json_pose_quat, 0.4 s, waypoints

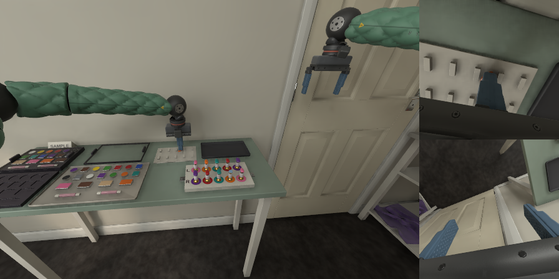R 801 -382 297, 0 0 -100, 0 100 0, 110. L 787 190 22, 0 0 -100, 17 -98 0, 0. Camera 153 5 433, 87 6 -49, 7 -100 0
{"right": {"position": [0.801, -0.382, 0.297], "rotation": [0.001, 0.000, -1.000, -0.001], "gripper": 0.110}, "left": {"position": [0.787, 0.190, 0.022], "rotation": [0.000, 0.996, 0.087, -0.001], "gripper": 0.000}}

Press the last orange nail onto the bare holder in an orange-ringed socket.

{"right": {"position": [0.802, -0.383, 0.296]}, "left": {"position": [0.770, 0.187, 0.021], "rotation": [-0.002, 0.997, 0.083, 0.000]}}
